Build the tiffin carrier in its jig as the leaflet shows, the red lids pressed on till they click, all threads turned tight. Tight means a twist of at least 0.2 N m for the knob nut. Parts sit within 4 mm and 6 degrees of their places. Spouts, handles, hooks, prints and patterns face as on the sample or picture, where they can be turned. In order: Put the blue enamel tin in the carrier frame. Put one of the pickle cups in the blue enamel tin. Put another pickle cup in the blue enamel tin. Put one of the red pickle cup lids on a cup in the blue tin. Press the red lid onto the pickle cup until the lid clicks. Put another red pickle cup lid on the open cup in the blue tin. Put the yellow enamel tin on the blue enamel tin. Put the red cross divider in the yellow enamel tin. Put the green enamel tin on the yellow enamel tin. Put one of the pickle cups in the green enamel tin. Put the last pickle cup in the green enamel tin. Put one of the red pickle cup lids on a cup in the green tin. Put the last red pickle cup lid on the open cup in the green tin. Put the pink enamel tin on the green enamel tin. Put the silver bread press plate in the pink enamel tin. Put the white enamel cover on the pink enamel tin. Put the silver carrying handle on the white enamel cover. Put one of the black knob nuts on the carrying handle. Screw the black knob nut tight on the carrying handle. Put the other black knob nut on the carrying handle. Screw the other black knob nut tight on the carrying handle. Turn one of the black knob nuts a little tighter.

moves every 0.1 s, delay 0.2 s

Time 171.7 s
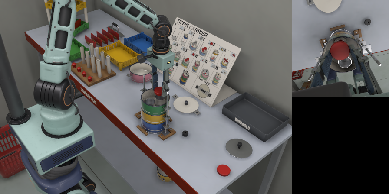C539 R514704516500600500563500422050e441587500

R500511500
R500509500
R500509500
R500509500
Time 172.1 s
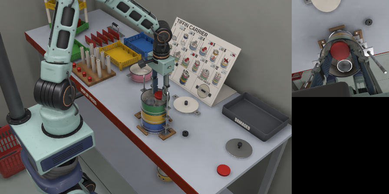C539 R514710515500600500563500422050e444589502

R499508500
R499509500
hold
hold
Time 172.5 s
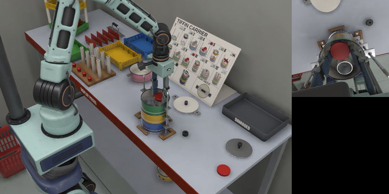C539 R515712515500600501562500422050e445589503

hold
R501501501500500500500
hold
hold
hold
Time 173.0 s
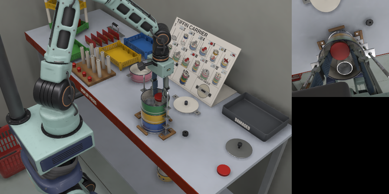C539 R515712515500600500562500422050e444589503

R500500500
hold
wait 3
R500500500500500500510
R500500500500500500506
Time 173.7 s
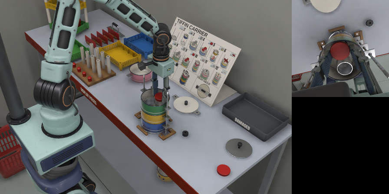C539 R515712515500600500562500422050e444589503

hold
hold
hold
hold
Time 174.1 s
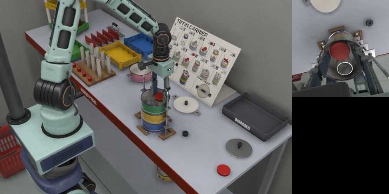C539 R515712515500600500562500422056e444589503

R500498500
R499493499500500501500
R498482499
R499467500
R500455499
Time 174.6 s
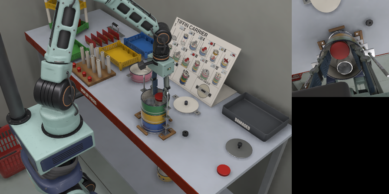C539 R515711515500600500562500422056e444589502

R501450499
R508456491
R519467480
R529479469
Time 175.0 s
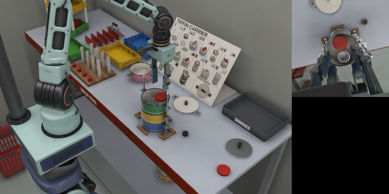C539 R515690515500600501563501422056e438583491

R533490464e519507511
R534501463
R534510463
R532520465
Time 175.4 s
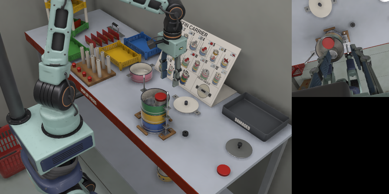C539 R525683503499600501562501422056e442585492

R528528469
R527533471
R526534471
R526535471
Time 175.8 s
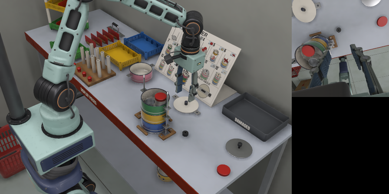C539 R538690488498600501562502422056e457591497

R526534472
R526534471499500498500e534524498
R526534471e533525496
R526534472e534526492
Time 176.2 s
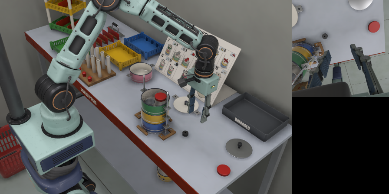C539 R550706476498600501562502422056e473600497

R526533472
R526534472
R526534471
R525532473
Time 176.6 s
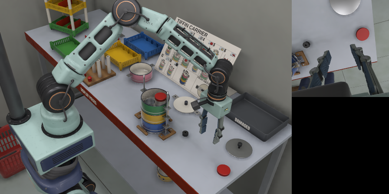C539 R561721463499600500562501422056e488612493

R523530475
R518523481
R512515487
R507507493
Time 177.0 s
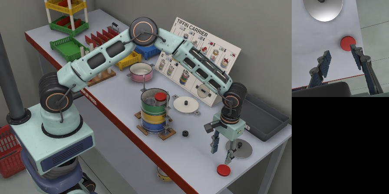C539 R571735451499600500562501422056e500625485

hold
R501500500
hold
hold
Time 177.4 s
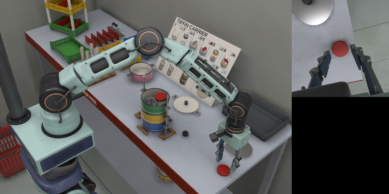C539 R574739447499600500562501422056e503630482

R500509501500500500504
R499517502
R499520501e505512503
R500517500
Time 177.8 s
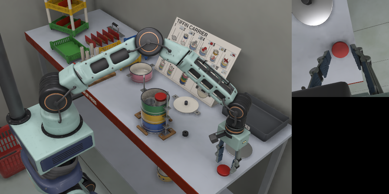C539 R574743448500600500562500422060e504631482

R500510501
hold
hold
hold
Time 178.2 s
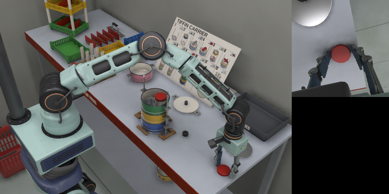C539 R574748448500600500562500422060e505634482

R500500500500500500460
R500500500500500500460
R500500500500500500460
R500501500500500500460
R500501500500500500490
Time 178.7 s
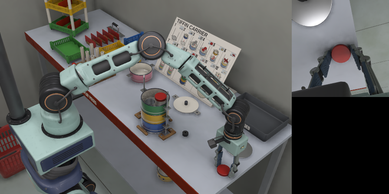C539 R574747448500600500562500422050e505634483

R500501500500500500490
R500501500500500500490
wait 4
R500492500
R499482501
